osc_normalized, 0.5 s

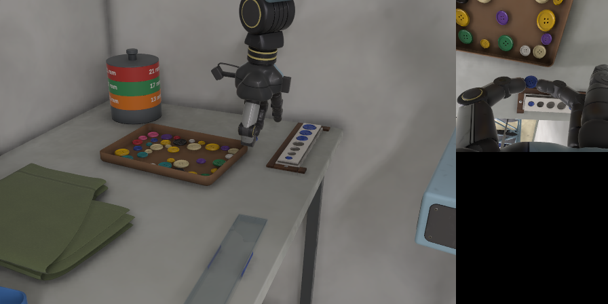R 572 -57 54, 10 -3 -99, 23 -97 6, 17, tips 0 -23 158, 30 113 166, 0 18 160, -30 117 163. Base. Camera 107 836 479, 46 -78 -42, -86 -51 0

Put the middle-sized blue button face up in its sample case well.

[-0.115, -0.175, 0.087, -0.121, -0.216, 0.468, 0.98, 0.000, 0.000, 0.000, 0.000, 0.000, 0.000, 0.000, -0.008, 0.002, 0.000, 0.015, -0.010, 0.000, 0.000, 0.000]
